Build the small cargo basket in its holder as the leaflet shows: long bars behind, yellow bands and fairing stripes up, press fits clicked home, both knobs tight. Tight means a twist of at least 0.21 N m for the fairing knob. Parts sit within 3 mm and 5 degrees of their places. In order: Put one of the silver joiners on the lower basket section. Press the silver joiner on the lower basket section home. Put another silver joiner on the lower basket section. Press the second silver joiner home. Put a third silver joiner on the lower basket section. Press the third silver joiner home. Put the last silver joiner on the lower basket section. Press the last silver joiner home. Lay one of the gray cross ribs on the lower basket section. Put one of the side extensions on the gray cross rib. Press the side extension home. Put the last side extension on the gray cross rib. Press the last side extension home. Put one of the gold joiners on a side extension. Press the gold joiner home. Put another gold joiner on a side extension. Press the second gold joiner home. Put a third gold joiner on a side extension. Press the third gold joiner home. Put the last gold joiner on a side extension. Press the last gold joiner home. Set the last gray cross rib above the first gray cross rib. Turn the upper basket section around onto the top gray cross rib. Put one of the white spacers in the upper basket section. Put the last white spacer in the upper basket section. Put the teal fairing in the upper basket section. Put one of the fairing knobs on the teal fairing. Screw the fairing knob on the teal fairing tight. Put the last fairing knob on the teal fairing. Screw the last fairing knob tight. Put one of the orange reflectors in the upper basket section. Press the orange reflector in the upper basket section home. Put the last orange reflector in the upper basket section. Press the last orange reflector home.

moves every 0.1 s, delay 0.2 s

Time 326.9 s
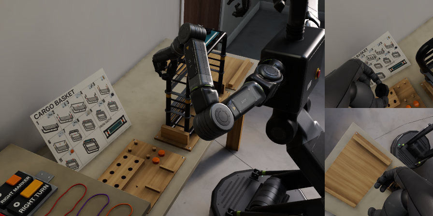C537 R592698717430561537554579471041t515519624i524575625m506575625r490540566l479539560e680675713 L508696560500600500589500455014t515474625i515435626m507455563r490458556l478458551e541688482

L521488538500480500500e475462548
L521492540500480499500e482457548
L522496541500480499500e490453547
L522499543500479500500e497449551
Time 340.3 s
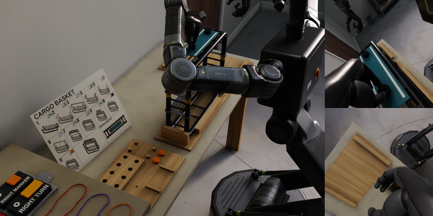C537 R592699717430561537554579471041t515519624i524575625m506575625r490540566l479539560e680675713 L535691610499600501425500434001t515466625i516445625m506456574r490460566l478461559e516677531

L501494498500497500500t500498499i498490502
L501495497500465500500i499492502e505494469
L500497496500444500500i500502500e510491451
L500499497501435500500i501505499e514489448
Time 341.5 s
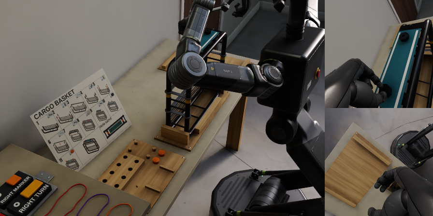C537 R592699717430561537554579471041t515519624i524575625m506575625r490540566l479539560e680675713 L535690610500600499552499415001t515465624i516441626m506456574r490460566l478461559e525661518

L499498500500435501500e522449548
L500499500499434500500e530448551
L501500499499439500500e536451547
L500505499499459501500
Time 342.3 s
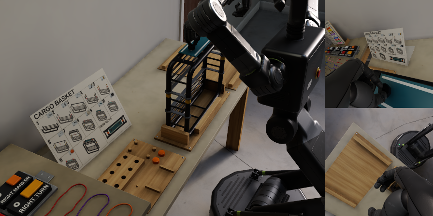C537 R592699717430561537554579471041t515519624i524575625m506575625r490540566l479539560e680675713 L535691611499600501596501529000t515465624i516442625m506456574r490460566l478461559e539635540

L500506499499567499500
L500506500499565499500
L500506500499564499500
L501506500499561500500
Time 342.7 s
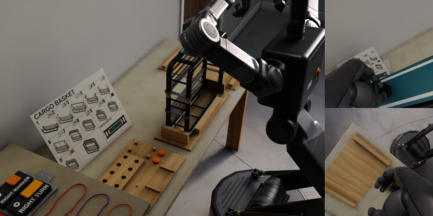C537 R592698716430561537554579471041t515519624i524575625m506575625r490540566l479539560e680675713 L535691610500600501587501450001t515465624i516442625m506456574r490460566l478461559e530650520

L501506500499559500500e484547484
L501506499499559500500i500498501e480550499
L500506499499560499500
L500506499499562499500
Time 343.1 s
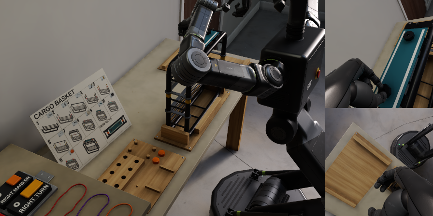C537 R592699717430561537554579471041t515519624i524575625m506575625r490540566l479539560e680675713 L535691610499600500533500406000t515465624i516443625m506456574r490460566l478461559e525663513

L501506499499565499500i499497501
L501506499499566499500i499496501e484514542
L501506499499567500500e487510551
L501503499500558500500i499494501e491507548
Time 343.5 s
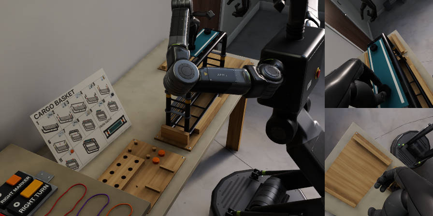C537 R592699717430561537554579471041t515519624i524575625m506575625r490540566l479539560e680675713 L535691610499600500453500412000t515465624i516444625m506456574r490460566l478461559e519676521

L501498499500536499500i499494502
L500494499500514499500i499493502
L500494498
Li500501499
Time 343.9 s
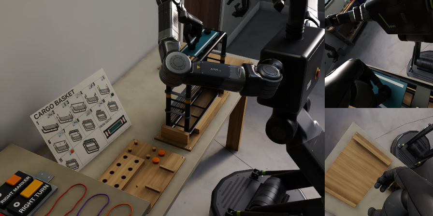C537 R592699717430561537554579471041t515519624i524575625m506575625r490540566l479539560e680675713 L535691611500600500406500466002t515465624i516440626m506456574r490460566l478461559e515678539

Li501503499
hold
L500499499500498500500
L500500499500480500500i500501500
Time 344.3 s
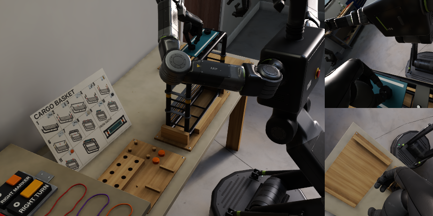C537 R592699717430561537554579471041t515519624i524575625m506575625r490540566l479539560e680675713 L535690610500600500405500468001t515465624i516440626m506456574r490460566l478461559e515677539

L500500498500456501500e506496460
L501499497500440501500
L501498497501434500500e515487449
L501499498502435500500
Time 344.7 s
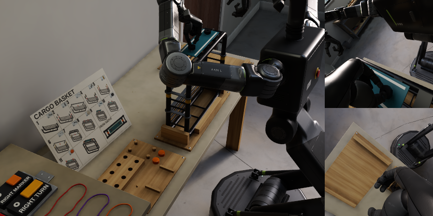C537 R592699717430561537554579471041t515519624i524575625m506575625r490540566l479539560e680675713 L535690611499600499424499435001t515465624i516442626m506456574r490460566l478461559e517676527

L500499500502438500500
L501499500501440500500
L501499500501440500500e512471497
L501499500500439500500
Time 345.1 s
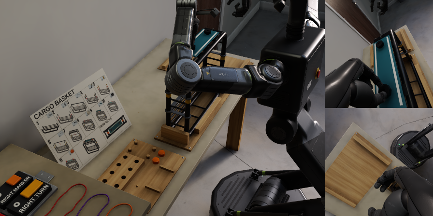C537 R592699717430561537554579471041t515519624i524575625m506575625r490540566l479539560e680675713 L535690610500600499490499401001t515465624i516442626m506456574r490460566l478461559e521672516

L500499500500438500500
L500499500500437500500e510457536
L500499500500436501500
L500499500500435501500e524448549
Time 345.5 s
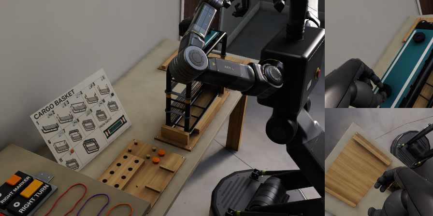C537 R592699717430561537554579471041t515519624i524575625m506575625r490540566l479539560e680675713 L535690610501600500566499425001t515465624i516442626m506456574r490460566l478461559e525659519

L500499500499434500500e536444550
L500501499499443500500
L500506499499465501500e518480529
L500510498500496501500e502498506
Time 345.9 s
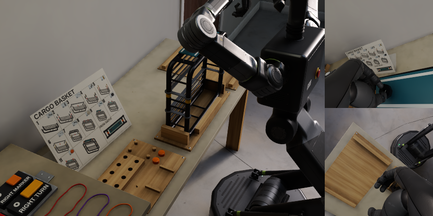C537 R592699717430561537554579471041t515519624i524575625m506575625r490540566l479539560e680675713 L535690610501600501599499513001t515465624i516442626m506456574r490460566l478461559e537636540

L499507497500530500500e490512476
L500506498499554498500e481526456
L500506499499565499500e474542448
L500506500499567499500i500499500e475550450
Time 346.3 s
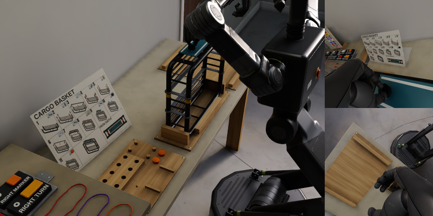C537 R592699717430561537554579471041t515519624i524575625m506575625r490540566l479539560e680675713 L535691610499600501600501508000t515465624i516443625m506456574r490460566l478461559e535639534

L500506500499565499500e480551454
L501506500499563499500e486547461
L501506499500561500500i499498501
L501506499500560500500e484548488
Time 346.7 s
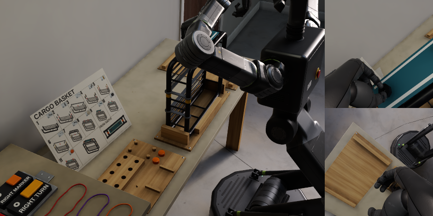C537 R592699717430561537554579471041t515519624i524575625m506575625r490540566l479539560e680675713 L535691610500600500570500429000t515465624i516443625m506456574r490460566l478461559e527657516

L501506499499560500500e478553505
L500506500499562499500i499497501e476551521
L500506500499565499500e480537530
L500506499499566499500e484523539
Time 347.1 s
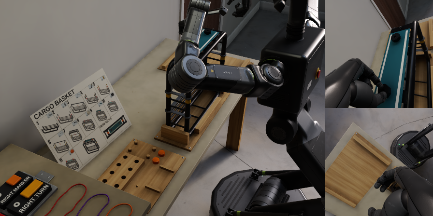C537 R592699717430561537554579471041t515519624i524575625m506575625r490540566l479539560e680675713 L535691610499600500508500400000t515465624i516443625m506456574r490460566l478461559e522670514

L501506499499568500500e487513546
L501506499499567500500i499495501
L501501499500550500500i499495502
L501496499i499494502
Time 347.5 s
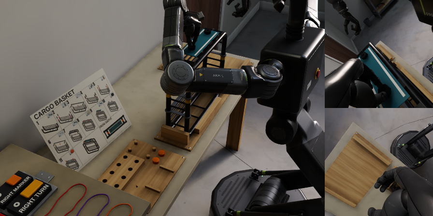C537 R592699717430561537554579471041t515519624i524575625m506575625r490540566l479539560e680675713 L535691610499600500421500438000t515465624i516444625m506456574r490460566l478461559e515680534

L501494498500490500500i499494502
L500495498500460500500e505493463
L500498497501441500500i500502499
L500499497501435500500
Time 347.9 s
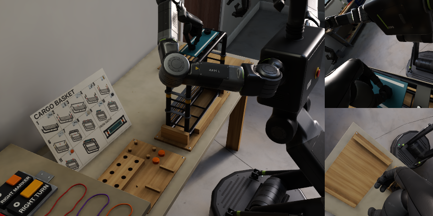C537 R592699717430561537554579471041t515519624i524575625m506575625r490540566l479539560e680675713 L535690611499600499412499453002t515465624i515439627m506456574r490460566l478461559e515680534

L500499498501436500500
L500499500501439500500
L501499500501440500500e512478482
L501498500501440500500
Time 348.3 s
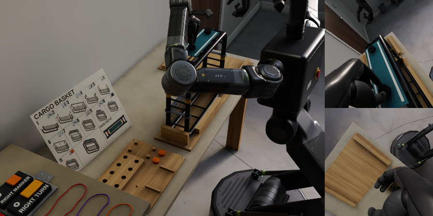C537 R592698717430561537554579471041t515519624i524575625m506575625r490540566l479539560e680675713 L535690610500600499468499405001t515465624i516441626m506456574r490460566l478461559e518677520

L501498500501440501500
L500499500501439501500e508461522
L500499500500437500500e511454533
L500499500500436500500e514452543
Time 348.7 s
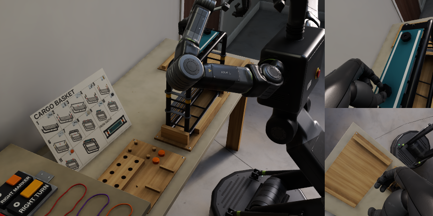C537 R592699717430561537554579471041t515519624i524575625m506575625r490540566l479539560e680675713 L535690610500600500555500417001t515465624i516441626m506456574r490460566l478461559e523663520

L501499501500434500500e526442547
L500499500499434501500e542434546
L500500499499440501500e544443541
L500505498500463501500
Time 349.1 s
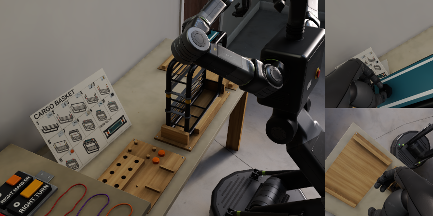C537 R592699717430561537554579471041t515519624i524575625m506575625r490540566l479539560e680675713 L535690611501600501599499489001t515465624i516441626m506456574r490460566l478461559e533641536

L500509498500485500500
L498508497
Li500499500
hold
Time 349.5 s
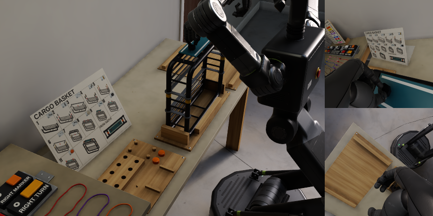C537 R592699717430561537554579471041t515519624i524575625m506575625r490540566l479539560e680675713 L535691611499600501594501533000t515465624i516443625m506456574r490460566l478461559e539634543

hold
L501505499499526499500i499496502e492509480
L501505499499551499500e484521458
L500506498500565499500e478535445
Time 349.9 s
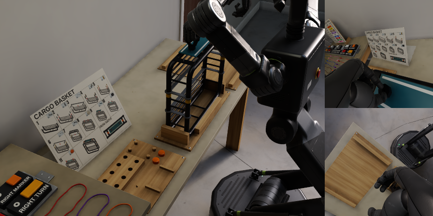C537 R592699717430561537554579471041t515519624i524575625m506575625r490540566l479539560e680675713 L535691610499600500595501531000t515465624i516444624m506456574r490460566l478461559e539635540

L499506499499567499500i499497501e477544445
L500507500499565499500e480547451
L500507500499564499500e483549459
L501506500499562499500i499496501
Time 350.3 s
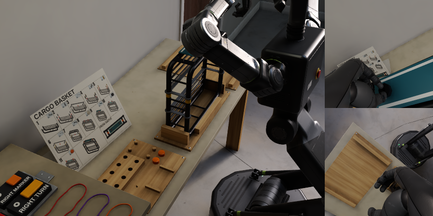C537 R592698716430561537554579471041t515519624i524575625m506575625r490540566l479539560e680675713 L535691610499600501592501460001t515465624i516442626m506456574r490460566l478461559e533645524

L501506500499559500500e481550486
L501506500500560500500e476556502
L500506500500562499500i499495500e474556517
L499506500499564499500
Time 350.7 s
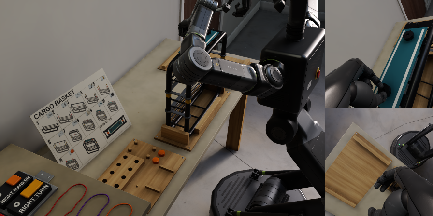C537 R592699717430561537554579471041t515519624i524575625m506575625r490540566l479539560e680675713 L535691610499600500533500406000t515465624i516443626m506456574r490460566l478461559e526662513

L500506500499566499500
L501505499499566500500
L501505499500567500500i499494502e488511552
L501502499500557500500e493503546
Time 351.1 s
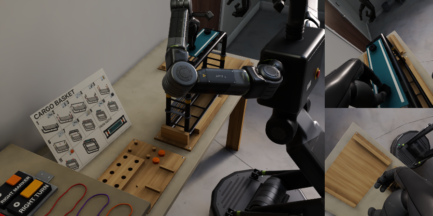C537 R592699717430561537554579471041t515519624i524575625m506575625r490540566l479539560e680675713 L535691610500600500442500418001t515465624i516443624m506456574r490460566l478461559e516679527

L501497499500533499500i499493503
L501494498499501500500
L501494497500468501500
L500497497500445501500i500503499
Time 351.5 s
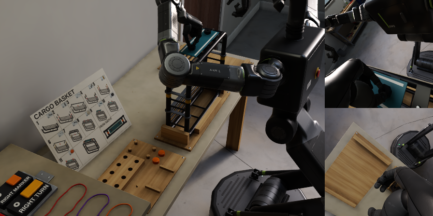C537 R592699717430561537554579471041t515519624i524575625m506575625r490540566l479539560e680675713 L535691611500600500406500466003t515465624i515439626m506456574r490460566l478461559e515679538

L500499497501435500500i500505499e512491449
L500499498501435500500
L500499499502438500500i500502499
L501499500502440500500
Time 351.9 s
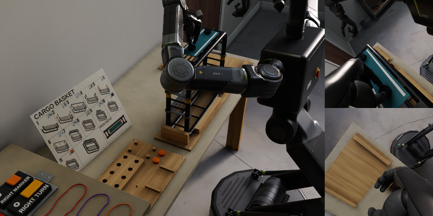C537 R592699717430561537554579471041t515519624i524575625m506575625r490540566l479539560e680675713 L535690610500600499452499412001t515465624i515440626m506456574r490460566l478461559e519676521

L501499500501440500500e511475491
L501498500501440500500
L500498500500438501500
L500499501500437500500e510455531
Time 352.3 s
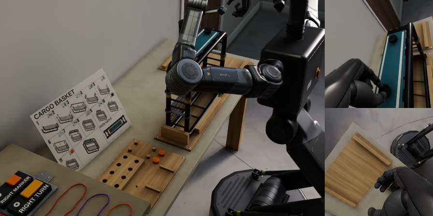C537 R592699717430561537554579471041t515519624i524575625m506575625r490540566l479539560e680675713 L535690610500600500531499405001t515465624i516442625m506456574r490460566l478461559e523667516

L500499501500435500500
L500499500500435500500e524444546
L500499500499434501500e535439547
L500499499499436501500e543441545
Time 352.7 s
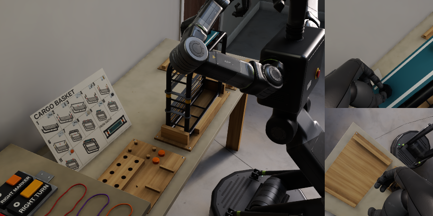C537 R592699717430561537554579471041t515519624i524575625m506575625r490540566l479539560e680675713 L535690610501600501592499461001t515465624i516442625m506456574r490460566l478461559e528649530

L501504498499456501500
L500509498500482500500
L499509498500518499500e494507487
L499506498500546499500e486519462
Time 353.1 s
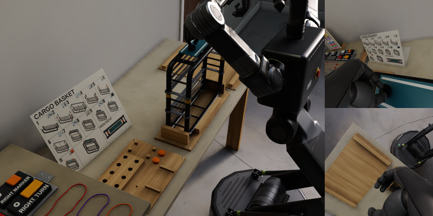C537 R593699717430561537554579471041t515519624i524575625m506575625r490540566l479539560e680675713 L536691611499600500595501531001t515465624i516442625m506456574r490460566l478461559e539635542

L500506499499563499500e476536450
L500506500499566499500i500498501e474547448
L500506500499566499500i500498501e478550451
L500506500500564500500i500497501e484549457
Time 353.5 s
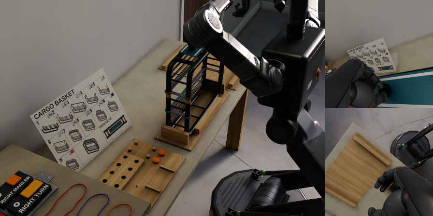C537 R592698716430561537554579471041t515519624i524575625m506575625r490540566l479539560e680675713 L535691610500600500596500473000t515465624i516443625m506456574r490460566l478461559e532645526

L501506500500561500500i499496502
L501506500500559500500e484548483
L501506500499560499500e479552499
L500506500499560499500i499495501e480544511
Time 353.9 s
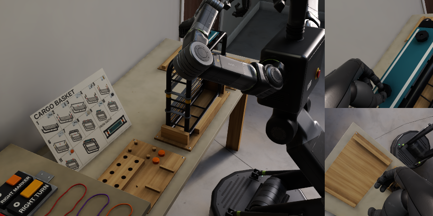C537 R592699717430561537554579471041t515519624i524575625m506575625r490540566l479539560e680675713 L535691610499600501544501410000t515465624i516444625m506456574r490460566l478461559e526663513

L500506500499562499500e483532519
L501506500499564500500i499494501e485519530
L502506499499566500500i499493502
L502506499499568500500
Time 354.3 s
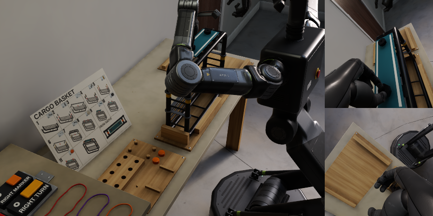C537 R592699717430561537554579471041t515519624i524575625m506575625r490540566l479539560e680675713 L535691610500600500476500403000t515465624i516444625m506456574r490460566l478461559e520674517

L501504499499560499500i499492502
L501499499500538499500i499491502e495501535
Re501500500 L501494498500515500500i499490502
Li499491502
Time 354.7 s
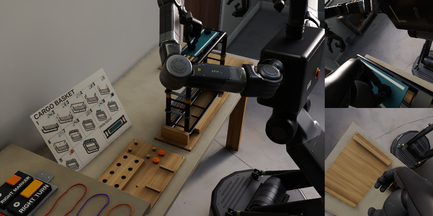C537 R592699717430561537554579471041t515519624i524575625m506575625r490540566l479539560e680676713 L535692611500600500408500461000t515465624i516445625m506456574r490460566l478461559e515678538

Li499498501
L501500498500501500500i500504499
Li501506498
L500499500500500500500i501505499
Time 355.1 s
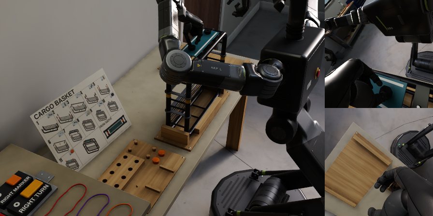C537 R592699717430561537554579471041t515519624i524575625m506575625r490540566l479539560e680675713 L535690610500600500406500467004t515465624i515436627m506456574r490460566l478461559e515677538

L500499499500482500500
L500499499500458500500
L500499497501440500500
L500499497501435500500
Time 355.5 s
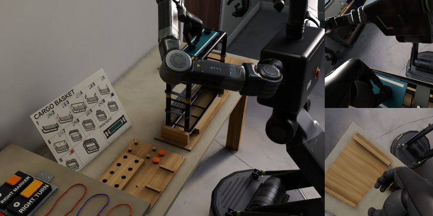C537 R592699717430561537554579471041t515519624i524575625m506575625r490540566l479539560e680675713 L535690611500600499411500454001t515465624i516442626m506456574r490460566l478461559e516677532

L501499498501435500500e516486456
L501499500501437500500
L501499500501440500500
L500499500501440500500
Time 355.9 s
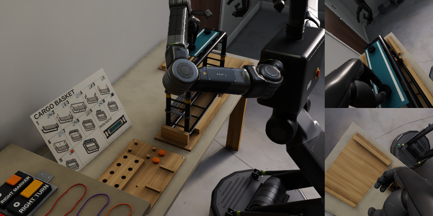C537 R592699717430561537554579471041t515519624i524575625m506575625r490540566l479539560e680675713 L535690610500600499478499403001t515465624i516442626m506456574r490460566l478461559e521672516

L500499500501439501500e510466509
L500499500500439501500
L500499500500438501500
L500499500500436500500e512456545
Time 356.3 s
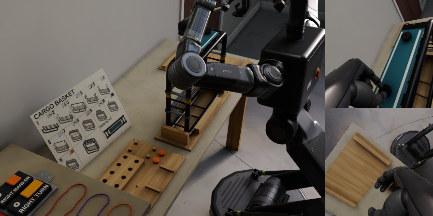C537 R592699717430561537554579471041t515519624i524575625m506575625r490540566l479539560e680675713 L535690610500600500556500417001t515465624i516442626m506456574r490460566l478461559e525660518

L501499500500435500500e523449549
L500499500499434500500e535443549
L500500499499441501500e539450544
L500505498499463501500e528469528
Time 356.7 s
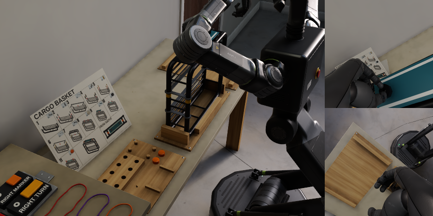C537 R592699717430561537554579471041t515519624i524575625m506575625r490540566l479539560e680675713 L535690611501600501599499489001t515465624i516442626m506456574r490460566l478461559e533641536

L500509498500492501500e510490506
L499507497500527500500e493508478
L499506498499552499500e478527458
L500506499499564499500e472541448
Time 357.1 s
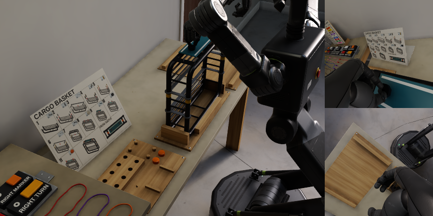C537 R592699717430561537554579471041t515519624i524575625m506575625r490540566l479539560e680675713 L535691611499600501596501526000t515465624i516443625m506456574r490460566l478461559e539634539

L500506500499566499500i500498500e475548447
L500506500499565499500e480549451
L501506500499563499500e484548459
L501506499499561499500e486545473
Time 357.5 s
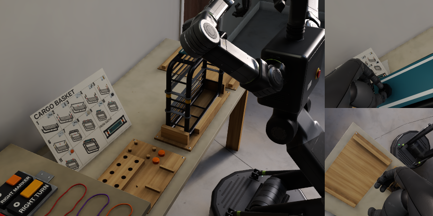C537 R592698716430561537554579471041t515519624i524575625m506575625r490540566l479539560e680675713 L535691610499600501590501457000t515465624i516443625m506456574r490460566l478461559e532646524

L501506500500560500500e481552486
L501506500500561500500i500498501e475558505
L500506499500562499500e473558521
L500505499499564499500i499496501
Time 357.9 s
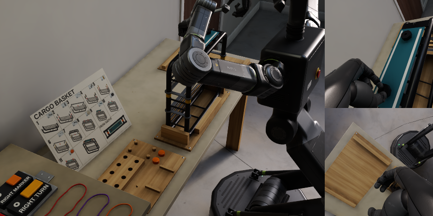C537 R592699717430561537554579471041t515519624i524575625m506575625r490540566l479539560e680675713 L535692610499600500530500404000t515465624i516443625m506456574r490460566l478461559e526663513

L500506499499566500500
L501506499499568500500i499495502e487512545
L501505499499567500500e490506550
L501502499500552500500i499494502e494502543
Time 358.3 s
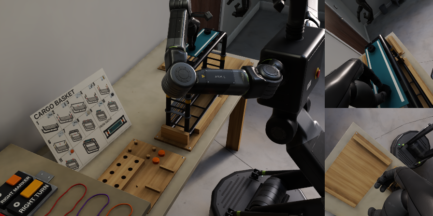C537 R592699717430561537554579471041t515519624i524575625m506575625r490540566l479539560e680675713 L535692610499600501439500421000t515465624i516444624m506456574r490460566l478461559e516680528

L501496498500528500500i499493502
L501494498500493500500i499492502
L500495497500462500500i499496501
L500498497500442500500i500502499
